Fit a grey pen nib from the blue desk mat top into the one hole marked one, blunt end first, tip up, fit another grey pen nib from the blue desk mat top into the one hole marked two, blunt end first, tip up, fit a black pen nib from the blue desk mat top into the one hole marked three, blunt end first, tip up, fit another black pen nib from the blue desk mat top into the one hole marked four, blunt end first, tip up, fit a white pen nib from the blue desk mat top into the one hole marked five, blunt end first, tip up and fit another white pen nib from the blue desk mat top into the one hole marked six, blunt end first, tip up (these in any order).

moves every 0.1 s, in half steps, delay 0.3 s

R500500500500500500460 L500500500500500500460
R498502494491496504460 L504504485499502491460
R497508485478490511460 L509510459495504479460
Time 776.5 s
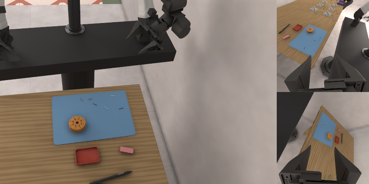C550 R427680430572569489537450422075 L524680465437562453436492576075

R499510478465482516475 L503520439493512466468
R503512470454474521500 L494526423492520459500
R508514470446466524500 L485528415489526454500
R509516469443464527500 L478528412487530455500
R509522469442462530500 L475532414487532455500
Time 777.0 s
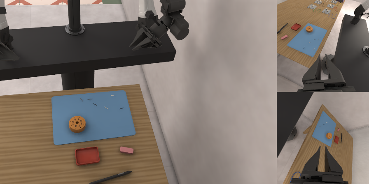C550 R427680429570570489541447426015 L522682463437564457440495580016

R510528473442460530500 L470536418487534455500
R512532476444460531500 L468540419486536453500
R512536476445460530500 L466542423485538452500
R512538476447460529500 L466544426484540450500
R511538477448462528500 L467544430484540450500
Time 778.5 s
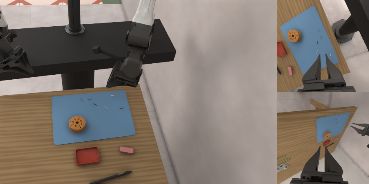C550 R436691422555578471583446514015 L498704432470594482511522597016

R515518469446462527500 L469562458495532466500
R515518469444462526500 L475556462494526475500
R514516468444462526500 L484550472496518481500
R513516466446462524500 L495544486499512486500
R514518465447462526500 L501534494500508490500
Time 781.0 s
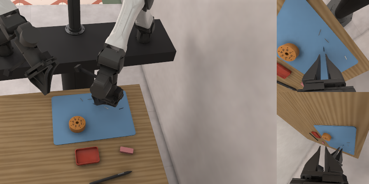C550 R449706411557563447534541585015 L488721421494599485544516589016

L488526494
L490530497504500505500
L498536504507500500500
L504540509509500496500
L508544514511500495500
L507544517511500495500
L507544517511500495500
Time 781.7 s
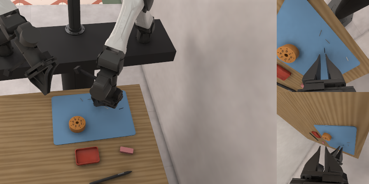C550 R449706411557563447533541585015 L488723421493599485543516589016

L507542517511500495500
L506538515
hold
hold
L508538514509500496484
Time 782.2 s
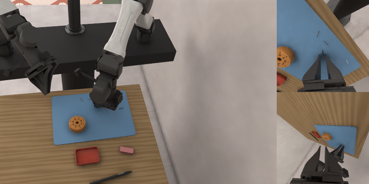C550 R449706411557563447533541585015 L488727422495599489543512589016

hold
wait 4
L498498504500506503500
L493460497491512509500
L493434490487524517500
R500508500495498504500 L493420483488534524500
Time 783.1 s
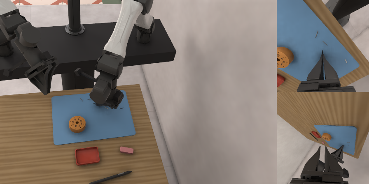C550 R449706411557563447533541585015 L489727423495599490544511589001

R512496489482498503500 L498430480491544529500
R531484478466496505500 L505452476495548531500
R558484480453490507500 L509468471495550531500
R579488487443486510500 L510480476497554530500
R601486493438482510500 L509492481500556530500
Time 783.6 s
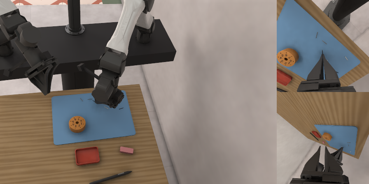C550 R450706411557562446533543584015 L489721422487598488553517583001

R614482497434480508500 L508500487502556530500
R621480496434480508500 L507500490501556532500
R624482497433478507500 L509498491499556533500
R631484496433476507500 L509496491499556533500
R640482495433474507500 L507496493500554534500
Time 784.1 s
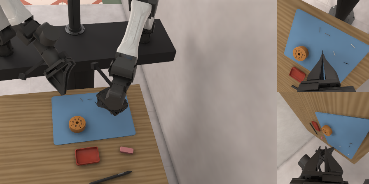C550 R463707412560553440521562576015 L491717415471595488567529569001

R635486496439476505500 L507500493500552534500
R624492497446476504500 L508502494501550532500
R602498495457480502500 L508506497500546530500
R582502490467484502500 L506506495500540527500
R556500482 L503506500499532523500
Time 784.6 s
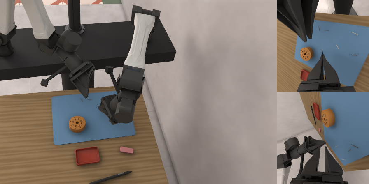C550 R486713415567540437500584554015 L494716410452588496577544546001

R537498476483496497500 L500500503500524517500
R522492479488498497500 L499482508496518515500
R514492482 L497464510494514512500
L497464510
L497468507493506507500
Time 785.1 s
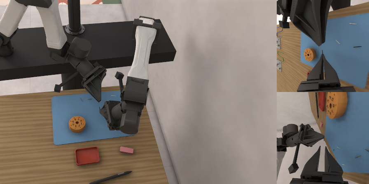C550 R497715414570533437493591541015 L495716407443582503579554530001

L499470506495504506500
hold
hold
R499502496500504503500 L497476510502500506500
R493506497499506506500 L494482519510500507500
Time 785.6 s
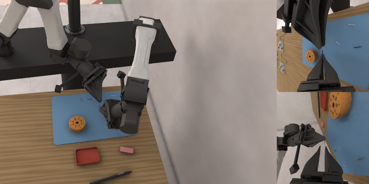C550 R497715413570532437494592539015 L494715408441581505579556526001

R497504500500504503500 L493480525513500508500
R501500502500502500500 L492478526514500509500
R504498499
L493482515
R504498499 L497486507504500505500
L500490503501500502500
L500492500
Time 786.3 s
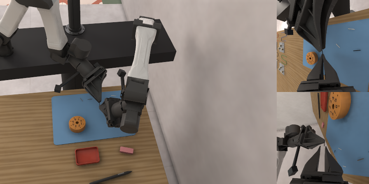C550 R497715413570532436494592539015 L494714411440579509578556529001

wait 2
R498500497500504503500 L494488499499500506500
R494502495499506506500 L489484498500500510500
L487484499498500511500
L489484498
R500496497498502501500 L494488499499500506500
R507492500498500497500 L499494498
R510490500 L499494498498500501500
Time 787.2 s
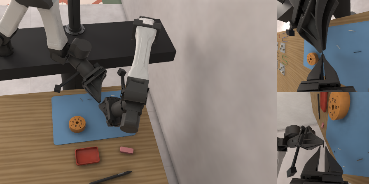C550 R496715413569533436493592539015 L493713412439578510577557529001

hold
L499494498
hold
R509490499499500496486
hold
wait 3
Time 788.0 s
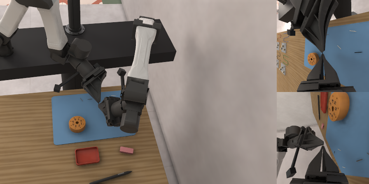C550 R496715413569533435493592539001 L493713412438578510577557529001

hold
L499494498498500501527
hold
hold
hold
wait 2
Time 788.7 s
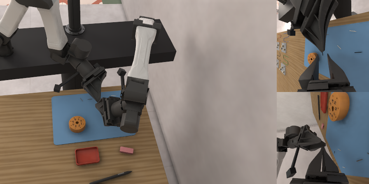C550 R496715413569533435493592539001 L493713412438578510577557529028

R501498504502502499500 L505484494496500501500
R490508510505506504500 L516468488489498498500
R484506512514512502500 L534474478486500491500
R484496509525520497500 L551498465484504482500
R481484501532526489500 L558510448479510471500
R478468486539534482500 L552512432470516465500
R478462476544536478500 L542530432468518459500
R476468473546536479500 L535542443469518458500
R469478471550538481500 L531526440464518457500
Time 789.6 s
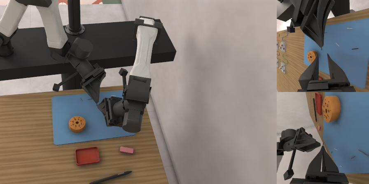C550 R494717414565538434494589546001 L497711408441581505579556525028

R466488473551536482500 L525488435455518461500
R468494479554534483500 L518468430447518462500
R470492480554534483500 L519466424443518460500
R472488478554534483500 L521464423439518457500
R474484477553536481500 L522460422438518456500
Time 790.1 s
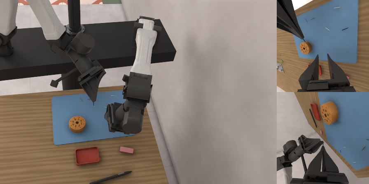C550 R490711409557545432514577563001 L502712397458590492590543509028

R475486479553536481500 L520462426438518456500
R473494483554536483500 L517466428439518457500
R471504484555536484500 L514474438445518461500
R469516485558536488500 L510476449451516466500
R472518486559536487500 L507474455457514472500
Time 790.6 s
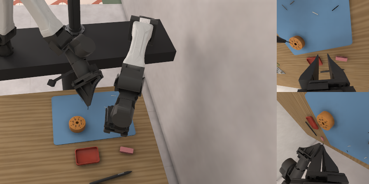C550 R486710403549558435534556576001 L504712389475593473597523492028

R474516484558536485500 L506474464466512477500
R477518482555536484500 L503472470473508483500
R479522481554534486500 L504474478479506488500
R482526479551532485500
R486528473545530487500
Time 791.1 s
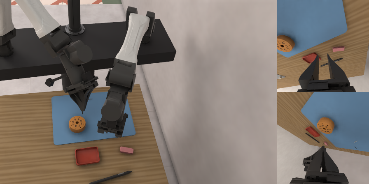C550 R481709397543570443553531579001 L505713383489589457598503481028

R490530470538526487500
R494534472529522489500
R494540482521516492500
R487550499519510496500
R487548509514506499500
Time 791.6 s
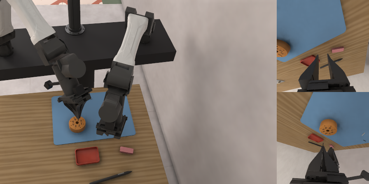C550 R478711391540579453569508572001 L506715382492588453598498479028

R490538510
R491532509
hold
hold
R495528504507502503500
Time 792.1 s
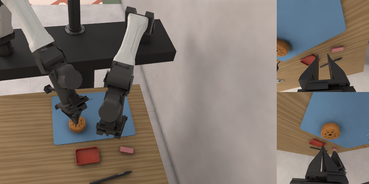C550 R477716389539582457573501568001 L506714381492588453598498479028

R496530505506500505500
R495538506507500507500
R495542506507500507500
R495544506507500507500
R495544506507500507500
R494542505507500507500
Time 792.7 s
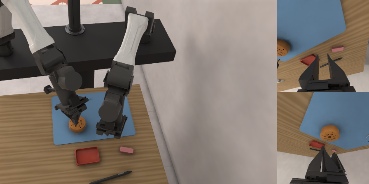C550 R476718389538583458573501568001 L506714381492588453598498479028

R492542506507500507500 L498466494
R491542509509500509500
R495530506506500505500
R497514502504500502500
R500500500503500500500
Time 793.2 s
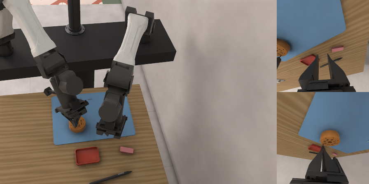C550 R476722390536584460573501568001 L506714381492588453598498479028

R502498499502500499500
R502496499
hold
hold
R502498499500500500513 L498466494490502497488
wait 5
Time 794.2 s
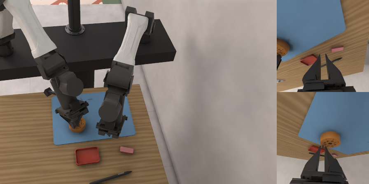C550 R476723390536585460573501568014 L506714381492588452598497479016

R501486494497498500500
R502464489492498499500
R501442484483492500500
R499422486472484503500
R502406486459478505500 L496458498492496503500
R507402490448472503500 L493442507496480508500
R508420501443466507500 L490440524501466512500
R505444511443464510500 L491444546509452516500
R501460512442464512500 L490454561515444517500
R499466508442466512500 L490466571517440517500
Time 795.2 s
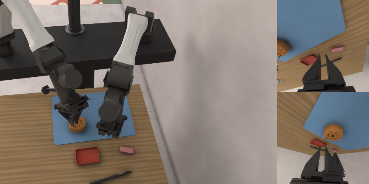C550 R476714388538580453569510572014 L506714382492588452598497480016

R502462506439466512500 L490480579520438518500
R505458504438466510500 L490490574520438518500
R510456503437466509500 L488492568519440519500
R508456504439466507500 L486492562516440518500
R507458507439466507500 L482488557514442519500
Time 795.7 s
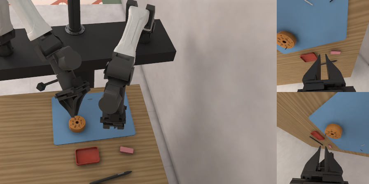C550 R475711393543569442552533579014 L504710389496590457600507505016

R509458509439466507500 L475486558516442523500
R508468511440464509500 L474488556515444524500
R508484511441464511500 L475490558515442524500
R508490514444462511500 L477494554513442525500
R509492516443462510500 L475494543509442526500
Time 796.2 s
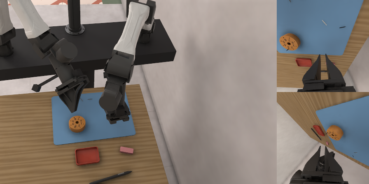C550 R474710397551556435533557575014 L503713399499595467592514536016

R510498520445460510500 L473492534506444525500
R508502524447460512500 L472494530503446525500
R507500527451462511500 L475498530505450524500
R506498525455466510500 L478504531504454522500
R505500524463470507500 L482508530504460519500
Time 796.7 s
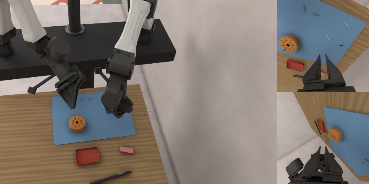C550 R473712401560543433514577562014 L501716408498597477576516563016

R504502519470476507500 L484512526503468515500
R503504515478480504500 L488520521503476510500
R504502512484486505500 L491536519506484505500
R504500509 L493538515506490505500
L493530510505494504500
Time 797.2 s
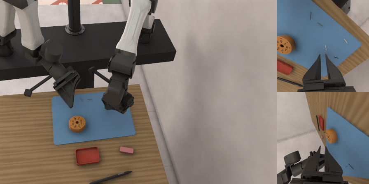C550 R472716405568536436497588547014 L500720416496599484558516580016

hold
hold
hold
L504526502502498496500
L510530500501500492500
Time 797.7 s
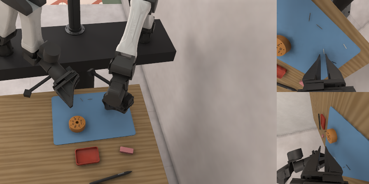C550 R472716405570533436495591541014 L499724418495599486553515584016

L510534507504500492500
L507540517511500495500
L505544521512500496500
L505546521515500497500
L505540521
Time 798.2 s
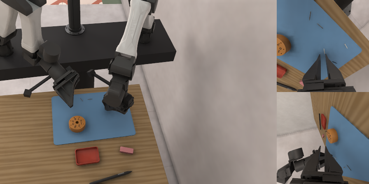C550 R472716405570532436495591541014 L500724418496599485552515584016

L505532516
hold
hold
L505532516510500497484
hold
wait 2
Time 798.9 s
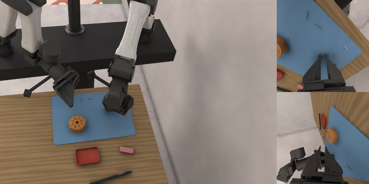C550 R472716405570532436495591541014 L500727418497599487552513584016

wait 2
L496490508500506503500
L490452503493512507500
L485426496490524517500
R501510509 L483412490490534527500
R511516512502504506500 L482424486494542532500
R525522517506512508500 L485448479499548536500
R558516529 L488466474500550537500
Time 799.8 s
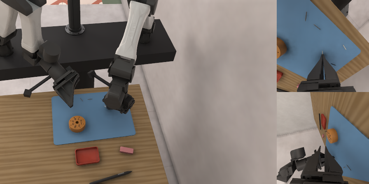C550 R472716405570532436495591541014 L500726419496599488554512583001

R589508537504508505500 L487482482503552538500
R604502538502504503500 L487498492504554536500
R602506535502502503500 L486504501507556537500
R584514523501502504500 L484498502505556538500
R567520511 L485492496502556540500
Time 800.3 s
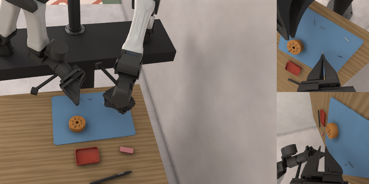C550 R479715409570533436495591541014 L499715413476596485567527569001

R540524498502504506500 L486492495499552540500
R522524489 L488498497501550539500
R508520487 L488502497501544536500
L486506495501540532500
R503514493502502503500 L489506498502532526500
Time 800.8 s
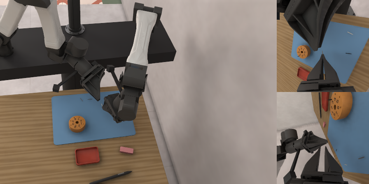C550 R497713414572530437496592539014 L497715410457590494577541549001

R501514494 L488500501501526522500
L489478505495520516500
L490460507489514513500
L493460507
hold
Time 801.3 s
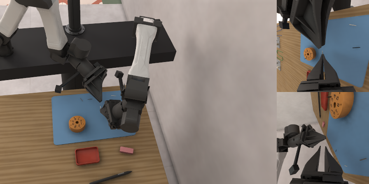C550 R497714413571531437495592540014 L495715407444583502579553531001

hold
hold
R494510495502504506500 L495474511502502506500
R489508495500506507500 L495482521512500506500
R492502496501504504500 L493480527516500508500
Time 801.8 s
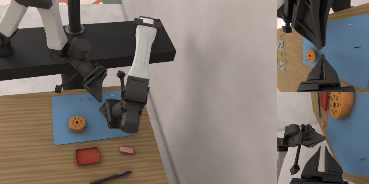C550 R497714413571531437495592540014 L494714408441581504578556527001

R500496497500502500500 L493478527517500510500
R503492498 L492478523
L492482513
L497488502504500505500
L498492494498500501500
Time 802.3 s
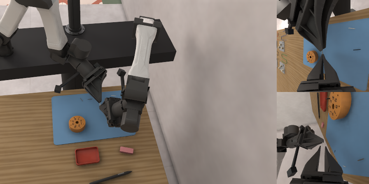C550 R497715413570533436494591540014 L494713411440580507578556529001

L499494491
hold
hold
hold
R506486495498500494500 L505500494498500497500
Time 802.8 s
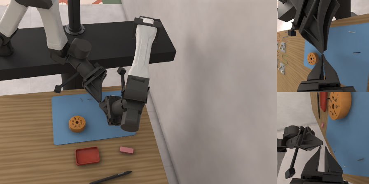C550 R497715413570532436494591540014 L494712412439579509577556531001

R509482496497500492500 L508500494497500492500
R509480496497500490500 L506498495496500495500
L502496496496500498500
R508486497498500494500 L499494496497500500500
R504492499
hold
R504494499499500498500
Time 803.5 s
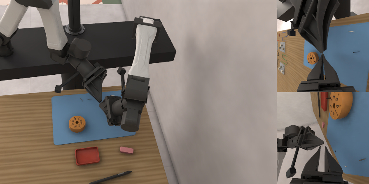C550 R497714412570531436495592540014 L494712412440579509578555530001

hold
hold
R503494498499500498486
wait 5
L499492496498500501527
hold
hold
hold
